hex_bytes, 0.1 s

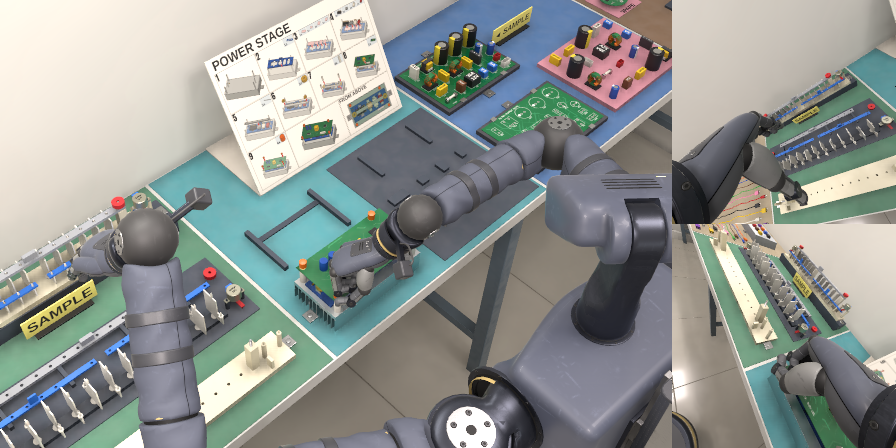R 35 1240 907, -2 99 -14, -99 0 12, 0, tips 35 65 102, 21 42 64, 6 41 65, -10 37 59, -22 37 55. L -287 979 741, 0 100 0, 77 0 -64, 96, tips 15 12 123, 21 -106 124, 4 -106 125, -13 -107 122, -28 -104 102. Base. Camera 1333, 1 75 66, 100 -1 0

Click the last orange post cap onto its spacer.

8028037EB7F7800847FFF800800800800800800800800800800800800800800800800800800800800800000800800800800800800800800800800800800800800800800800800
